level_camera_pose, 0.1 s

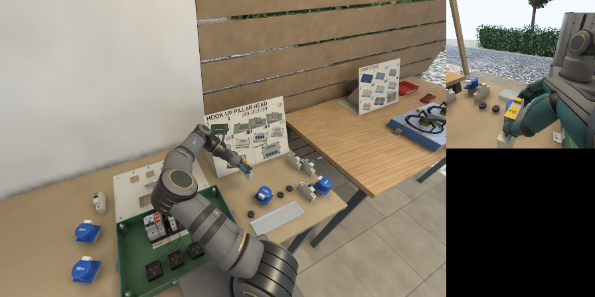R 92 571 486, 65 73 20, 43 -14 -89, 40, tips 13 11 105, 18 64 105, 3 63 105. Base. Camera 731, 0 70 71, 100 0 0
R523643371565573520543486411040t500500500i500500500m500500500 B500500500

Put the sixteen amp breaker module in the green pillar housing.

R523643372565573520543487411025t502524495i499486497m500492498 B500501500
